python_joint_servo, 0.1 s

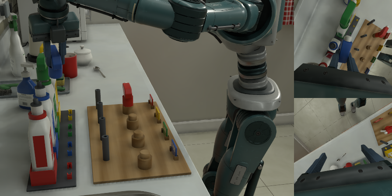R joints 121 50 -95 115 -64 98 -114, 371 -190 317, 0 0 -100, 0 100 0, 110. L joints 102 64 -88 69 -75 93 -50, 528 433 275, 16 -27 -95, -84 -54 1, 23. Torso joints 492. Base. Camera 166 1354 569, 13 -91 -38, -99 -14 0
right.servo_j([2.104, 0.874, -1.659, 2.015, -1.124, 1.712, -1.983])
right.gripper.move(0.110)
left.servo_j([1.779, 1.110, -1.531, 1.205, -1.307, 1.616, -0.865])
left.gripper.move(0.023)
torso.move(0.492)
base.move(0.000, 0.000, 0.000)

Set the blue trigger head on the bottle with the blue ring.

left.servo_j([1.761, 1.070, -1.528, 1.094, -1.310, 1.604, -0.924])
left.gripper.move(0.000)
